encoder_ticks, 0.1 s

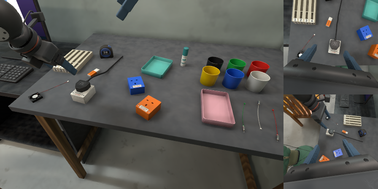R joints 152 22 -128 116 -9 36 -62, 577 118 333, 0 63 -78, 97 20 16, 76. L joints -1 144 -3 143 -85 23 49, 549 336 149, 49 -11 -86, -26 -97 -2, 88. Torso joints 467. Camera 140 12 433, 74 9 -67, 13 -99 0
3780,2304,590,3365,1945,2456,1346,76,2038,3683,2011,3671,1079,2307,2601,88,467

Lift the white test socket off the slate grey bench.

3790,2290,613,3359,1904,2480,1407,76,1959,3633,2088,3673,1022,2387,2694,88,467
